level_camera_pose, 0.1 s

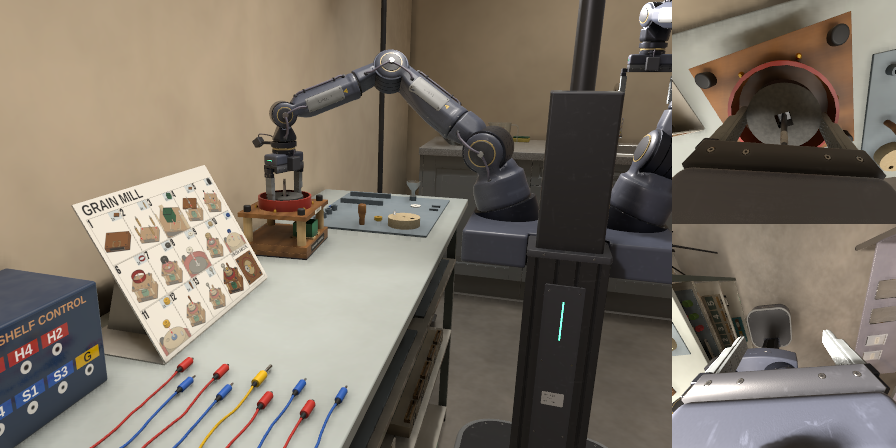R 878 75 1611, 0 100 0, 94 0 -35, 110. L -140 332 1490, 0 100 0, 59 0 81, 99. Base. Camera 474, 0 27 96, 100 0 0
R719519653500600500594500465110 L465583623500600500559500581099 B500500500

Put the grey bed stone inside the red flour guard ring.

R720519653 L465584623500600500559500581087
